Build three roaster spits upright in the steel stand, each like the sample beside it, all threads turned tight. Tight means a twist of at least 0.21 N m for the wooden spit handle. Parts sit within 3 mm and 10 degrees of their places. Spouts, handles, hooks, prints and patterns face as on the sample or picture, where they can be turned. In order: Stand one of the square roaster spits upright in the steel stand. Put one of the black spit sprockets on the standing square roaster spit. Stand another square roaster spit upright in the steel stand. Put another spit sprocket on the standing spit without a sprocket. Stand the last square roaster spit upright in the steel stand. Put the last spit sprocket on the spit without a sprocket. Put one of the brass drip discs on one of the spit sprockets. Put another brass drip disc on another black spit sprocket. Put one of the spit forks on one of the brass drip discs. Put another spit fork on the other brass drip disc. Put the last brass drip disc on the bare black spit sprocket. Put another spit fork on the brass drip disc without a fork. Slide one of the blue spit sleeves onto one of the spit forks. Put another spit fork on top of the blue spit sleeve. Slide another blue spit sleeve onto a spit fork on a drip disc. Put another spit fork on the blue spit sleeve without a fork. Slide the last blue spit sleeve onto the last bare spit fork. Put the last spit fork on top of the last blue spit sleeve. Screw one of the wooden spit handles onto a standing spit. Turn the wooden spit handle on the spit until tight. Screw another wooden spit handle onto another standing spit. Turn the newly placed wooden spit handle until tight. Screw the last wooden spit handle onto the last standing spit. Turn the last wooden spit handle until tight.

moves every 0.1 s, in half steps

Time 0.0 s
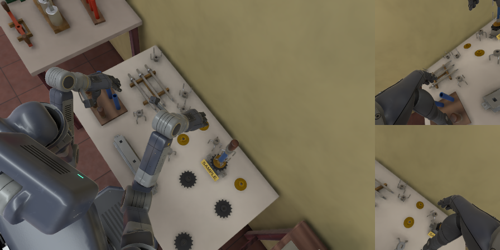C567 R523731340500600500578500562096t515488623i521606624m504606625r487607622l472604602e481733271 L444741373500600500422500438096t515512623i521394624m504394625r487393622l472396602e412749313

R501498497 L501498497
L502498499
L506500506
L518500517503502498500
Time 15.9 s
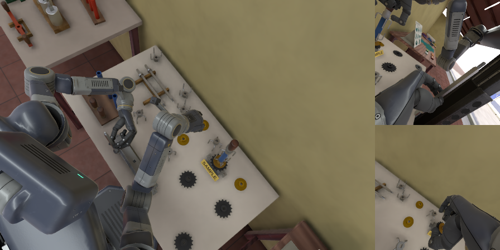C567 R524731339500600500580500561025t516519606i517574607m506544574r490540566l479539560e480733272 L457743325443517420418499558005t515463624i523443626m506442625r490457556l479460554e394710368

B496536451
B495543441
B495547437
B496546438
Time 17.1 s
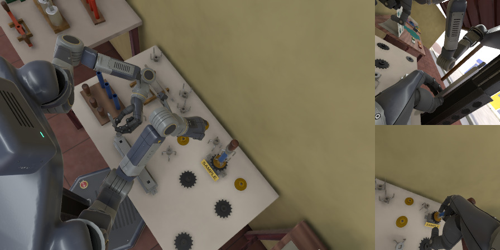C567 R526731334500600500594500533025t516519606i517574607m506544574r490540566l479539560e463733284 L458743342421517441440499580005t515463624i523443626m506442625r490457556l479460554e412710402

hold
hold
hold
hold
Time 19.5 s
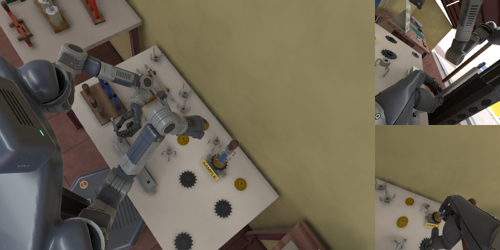C567 R526731335500600500594500533025t516519606i517574607m506544574r490540566l479539560e463733285 L457760343423513437436498577005t515463624i523443626m506442625r490457556l479460554e413717398

L498512499
L498506499
hold
hold
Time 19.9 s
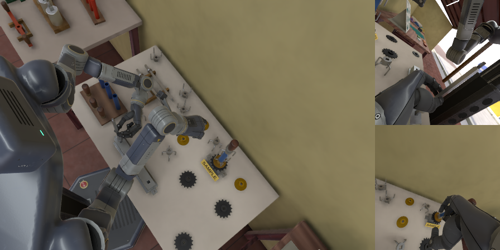C567 R526731335500600500594500533025t516519606i517574607m506544574r490540566l479539560e463733284 L457761343423513437437498577005t515463624i523443626m506442625r490457556l479460554e414718398

hold
L500510497
L500520497
L498524496500502500500
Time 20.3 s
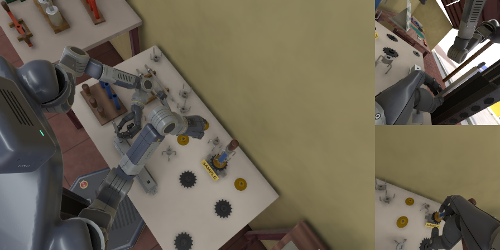C567 R526731335500600500594500533025t516519606i517574607m506544574r490540566l479539560e463733284 L457764343423513437437498577005t515463624i523443626m506442625r490457556l479460554e415719397

L497524498e517506495
L498520499e514504498
L500516497e510504497
hold
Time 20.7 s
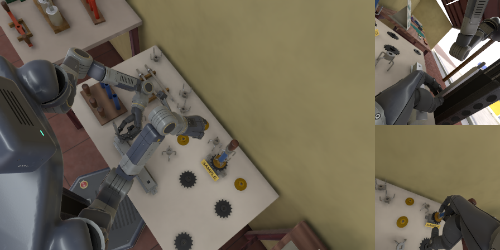C567 R526731335500600500594500533025t516519606i517574607m506544574r490540566l479539560e463733284 L457769343423513438437498578005t515463624i523443626m506442625r490457556l479460554e418721396

hold
L498500499501500498500
hold
R499500494 Lt502488496i499507498m500506498l500501501
R503510480503498502500 Lt501496499i500502499m500502499
R511524460508494503500 L500502497t500501500i500499500m500499500l500499500
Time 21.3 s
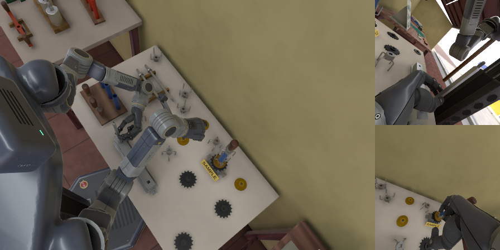C567 R527733333499600501594501534025t516519606i517574607m506544574r490540566l479539560e463734283 L457769343423514438437499578006t516464624i524442626m506442625r490457556l479461555e418721396

R519536441511492506500 L500500497t500502500i499498500m500498500l500499499
R523546429512490507500 Lt499503500i499497500m500497500
R526552421514488508500 Lt499504500i500496500m500496500
R533556416514488508500 L500498500t499510500i500489500m500490500r500502504l500500502
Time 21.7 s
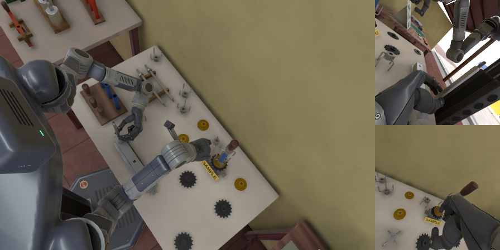C567 R532744318493599510591502542025t516519606i517574607m506544574r490540566l479539560e463742271 L457769343423514438437498578015t515468625i523438626m506438625r490457556l478460554e418721396

R537558417514488508500 L514498511i501491499m500492500r500501504l500500503
R540558420515488510500 L530498524r500500505
R544558422515488510500 L541496535503498500500r500501505
R546558422517488508500 L545492543508494499500r500501505l501500502
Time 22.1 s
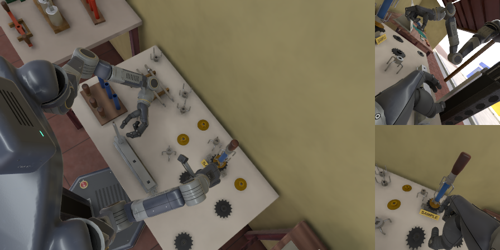C567 R542757301484597520586504551025t516519606i517574607m506544574r490540566l479539560e464746260 L464769350424515437436497577030t515475625i524430625m506431625r490459563l478460557e424720396

R549558424517488508500 L536486548517488498500r500501503e512470520
R551558428515488510500e535490510 L526482548525484497500r500500502e488460529
R554558431515488510500 L517478544529482495500l500501501e468458528
R558558433514488508500 L511478541529480495500e457460525
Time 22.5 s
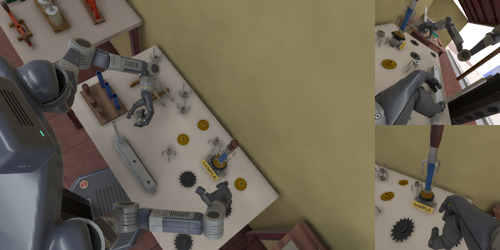C567 R553770285475592530581503559025t516519606i517574607m506544574r490540566l479539560e472744260 L470765360433529432427485567030t515476625i524430625m506431625r490460566l479461559e422713401

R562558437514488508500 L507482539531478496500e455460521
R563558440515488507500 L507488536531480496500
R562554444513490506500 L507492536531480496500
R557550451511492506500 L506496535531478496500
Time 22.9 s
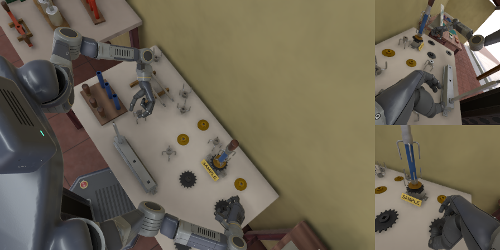C567 R567782273466586538575501566025t516519606i517574607m506544574r490540566l479539560e491737258 L473764369445547432417474549030t515476625i524430625m506431625r490460566l478461559e412704405

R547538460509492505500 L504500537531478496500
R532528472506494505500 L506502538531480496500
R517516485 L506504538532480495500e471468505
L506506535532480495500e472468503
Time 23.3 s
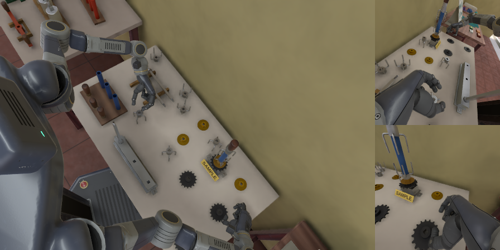C567 R574788268462584540573500568025t516519606i517574607m506544574r490540566l479539560e505730250 L475765378457565437410467528030t515476625i524430625m506431625r490460566l478461559e403698406

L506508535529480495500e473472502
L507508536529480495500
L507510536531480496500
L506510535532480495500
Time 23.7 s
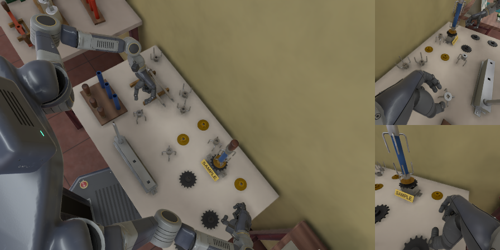C567 R573788269462584540573500568025t516519606i517574607m506544574r490540566l479539560e504731250 L477768387468580449406466506030t515476625i524430625m506431625r490460566l478461559e398692406

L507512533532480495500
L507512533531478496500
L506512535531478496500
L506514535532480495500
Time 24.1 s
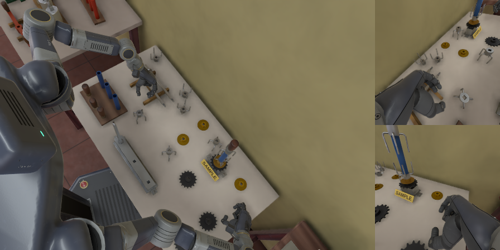C567 R573788269462584540573500568025t516519606i517574607m506544574r490540566l479539560e504731250 L479772396478591465406470482030t515476625i524430625m506431625r490460566l478461559e394686406

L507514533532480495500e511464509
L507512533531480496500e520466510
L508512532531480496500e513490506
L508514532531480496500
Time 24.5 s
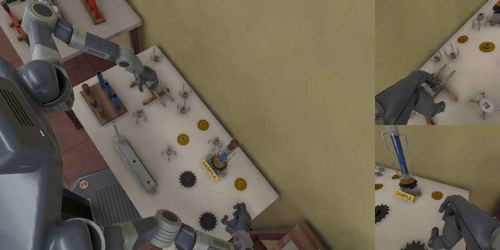C567 R573788269462584540573500568025t516519606i517574607m506544574r490540566l479539560e504730250 L481775404485598484409480463030t515476625i524430625m506431625r490460566l478461559e397681407

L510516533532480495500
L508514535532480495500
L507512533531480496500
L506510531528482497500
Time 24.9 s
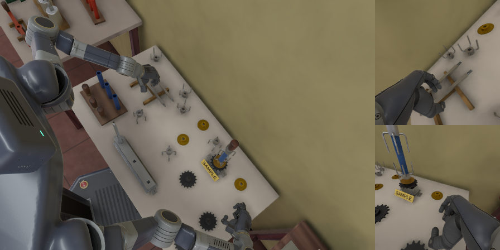C567 R573787269463584540573500568025t516519606i517574607m506544574r490540566l479539560e504730250 L483779412489599505416493446030t515476625i524430625m506431625r490460566l478461559e395693405

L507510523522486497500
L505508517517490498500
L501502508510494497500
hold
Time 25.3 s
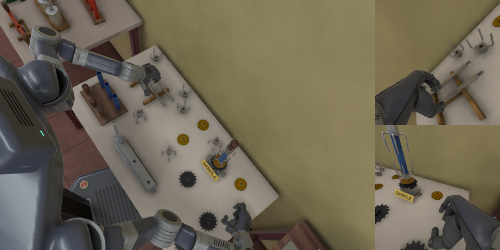C567 R573788269462584540573500568025t516519606i517574607m506544574r490540566l479539560e504730250 L484780416490599514420500440030t515476625i524430625m506431625r490460566l478461559e395701402

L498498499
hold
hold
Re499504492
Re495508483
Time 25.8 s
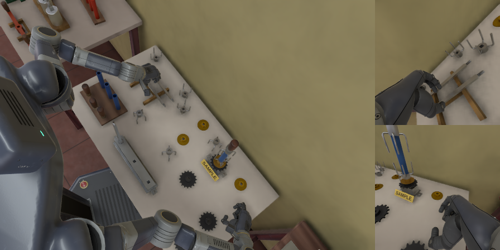C567 R573787269462584540573500568025t516519606i517574607m506544574r490540566l479539560e504731250 L484780416490599514420500440030t515476625i524430625m506431625r490460566l478461559e395701402

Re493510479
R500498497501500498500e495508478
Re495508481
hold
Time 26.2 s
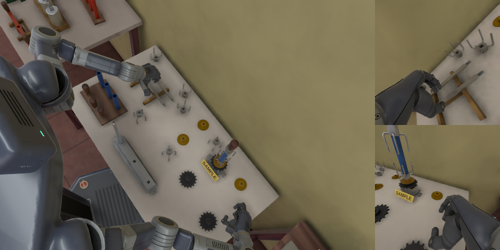C567 R573787268463584540573500568025t516519606i517574607m506544574r490540566l479539560e502733245 L484780416490599514420500440030t515476625i524430625m506431625r490460566l478461559e395701402

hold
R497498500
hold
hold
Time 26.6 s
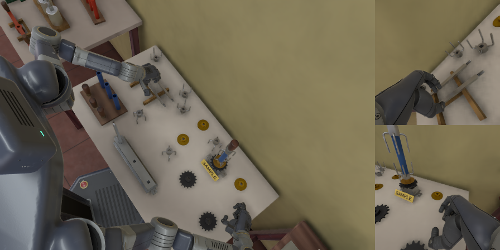C567 R573787269463584540573500568025t516519606i517574607m506544574r490540566l479539560e502733245 L484780416490599514420500440030t515476625i524430625m506431625r490460566l478461559e395701402

R487500490
R475500480500498500500
R458498469
R447498464500498500500
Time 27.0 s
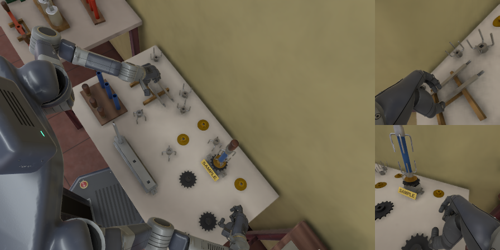C567 R568787265463584539573500569025t516519606i517574607m506544574r490540566l479539560e498737245 L484780416490599514420500440030t515476625i524430625m506431625r490460566l478461559e395701402

R444500461
R449500462502496501500
R458500469
R470500479
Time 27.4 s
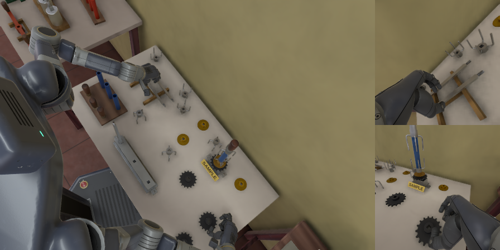C567 R557787257462584539571500570025t516519606i517574607m506544574r490540566l479539560e490741244 L484780416490599514420500440030t515476625i524430625m506431625r490460566l478461559e395701402

R486500489
hold
R498498499
hold
R497502500
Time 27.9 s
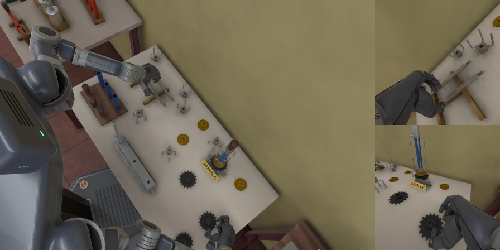C567 R556787256462584539571500570025t516519606i517574607m506544574r490540566l479539560e488742243 L484780416490599514420500440030t515476625i524430625m506431625r490460566l478461559e395701402

R492514507
R486528512
R483536515
R483538515
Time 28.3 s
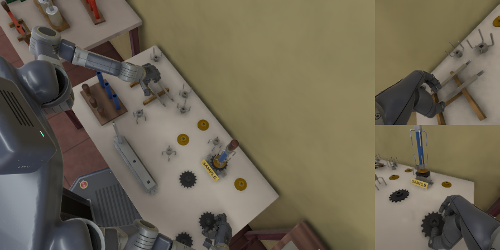C567 R553793258461584539571500570025t516519606i517574607m506544574r490540566l479539560e486743244 L484780416490599514420500440030t515476625i524430625m506431625r490460566l478461559e395701402

R488534509
R493526502
R498512499
hold
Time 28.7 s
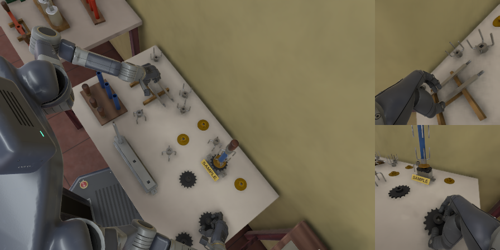C567 R552799260461584539571500570025t516519606i517574607m506544574r490540566l479539560e484744244 L484780416490599514420500440030t515476625i524430625m506431625r490460566l478461559e395701402

hold
hold
Rt501504500i501495500
R498500499
Ri500495500
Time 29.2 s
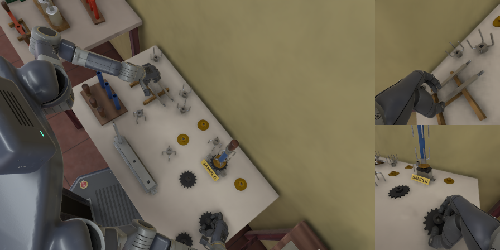C567 R552799260461584539571500570020t517522606i517570607m506544574r490540566l479539560e484744244 L484780416490599514420500440030t515476625i524430625m506431625r490460566l478461559e395701402

Ri500496500
Rt500503500i500496500
Rt500503500i500501500
Rt500504500i500502500
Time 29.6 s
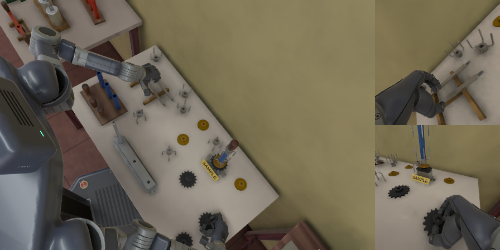C567 R552799260461584539571500570015t517525606i517567607m506544574r490540566l479539560e484744244 L484780416490599514420500440030t515476625i524430625m506431625r490460566l478461559e395701402

Rt501504500
Rt500500499i500498500
Rt500502499i501494499m500500498r500500498l500500498
Rt500505498i501491497m500500497r500500497
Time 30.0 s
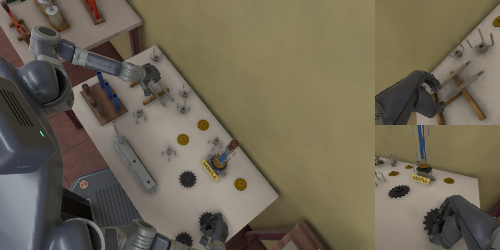C567 R552799260461584539571500570013t517527606i517567607m506544574r490540566l479540559e484744244 L484780416490599514420500440030t515476625i524430625m506431625r490460566l478461559e395701402

Rt500507498m500500497l500500497
Rt501508498i501492497m500500497r500500497
Rm500500497r500500497l501500498
Rt501508497m500500497r500500497l501501498
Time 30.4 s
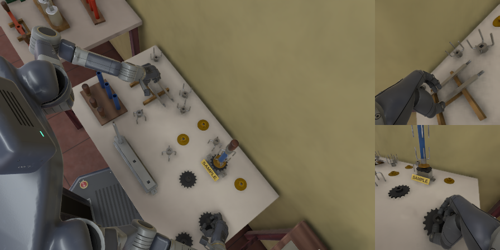C567 R552799260461584539571500570012t518528606i517566608m506544569r491540562l479540556e484744244 L484780416490599514420500440030t515476625i524430625m506431625r490460566l478461559e395701402

Rm500500497r500500497l500500498
R499490502m500500497l500500498
R497470500t500508497m500500497r499501497l500500498
R491452505500498500500
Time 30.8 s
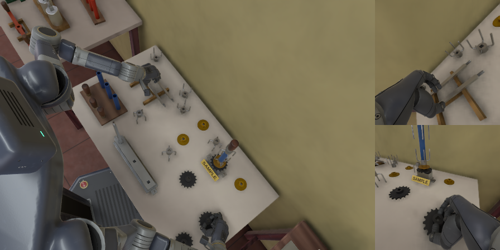C567 R552796260462584539571500570012t518528606i517566608m506544566r490540559l479540554e484744244 L485780416490598514420500440030t515476625i524430625m506431625r490460566l478461559e395701402

R479440517m500501497l500501498
R466438530500496500500
R459440539500494500500r500501499
R453444544500492500500
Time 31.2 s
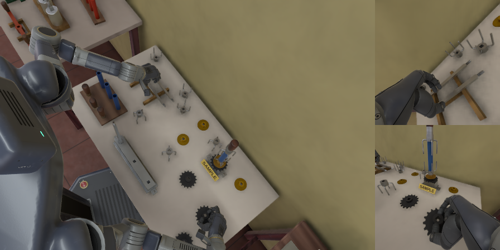C567 R545783266461584537569500572013t517528606i517566608m506545563r490541557l478541552e476746246 L484780416490599514420500440030t515476625i524430625m506431625r490460566l478461559e395701402

R449448549502492501500
R445450551502494501500r500501499l500501499
R442450554502494501500
R440452557502492501500
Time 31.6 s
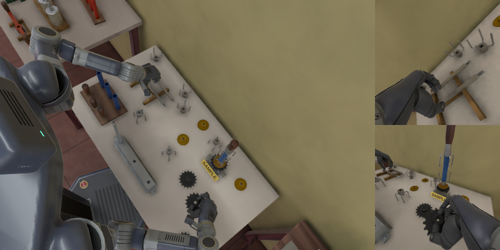C567 R533772278459584535565500576013t517528606i517566608m506545563r490542556l478542551e466749245 L484780416490599514420500440030t515476625i524430625m506431625r490460566l478461559e395701402

R439452559500490500500
R436452559500490500500
R433454562502492501500
R433454562502492501500
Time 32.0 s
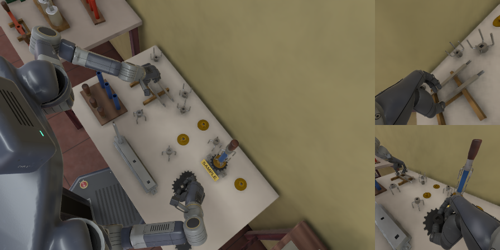C567 R519762291456584532560501580013t517528606i517566608m506545563r490542556l478542551e458750242 L484780416490599514420500440030t515476625i524430625m506431625r490460566l478461559e395701402

R433452562503492500500
R432452564503492500500
R432454564500490500500
R435454563500490500500
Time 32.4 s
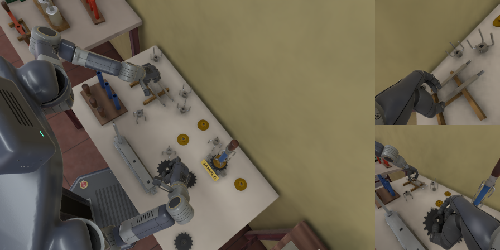C567 R504751306455584529554500584013t517528606i517566608m506545563r490542556l478542551e456750240 L484780416490599514420500440030t515476625i524430625m506431625r490460566l478461559e395701402

R435454563502492501500
R433454562502492501500
R433452562500490500500
R432452564500490500500
